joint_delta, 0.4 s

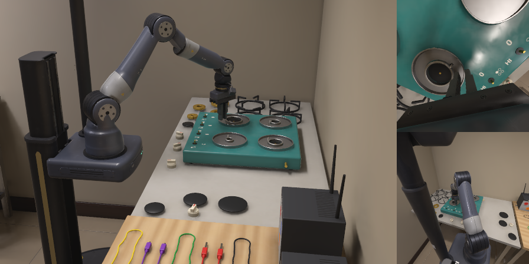R joints -39 47 71 0 62 79, 471 338 940, 0 0 -100, -64 -77 -1, 14. Torso joints 522. Base. Camera 651 -1538 1650, -14 91 -38, 99 15 0

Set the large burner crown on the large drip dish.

R423519437499545578553
